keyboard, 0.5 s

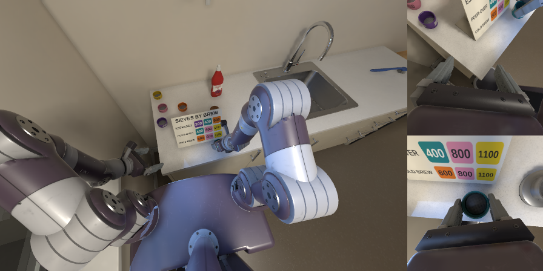R 81 681 346, -22 89 40, 88 0 48, 59. L -227 619 241, 45 74 51, 73 3 -68, 94. Camera 738, 0 86 50, 100 0 0

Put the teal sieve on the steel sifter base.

R> d90 r28 w37 e6 x6
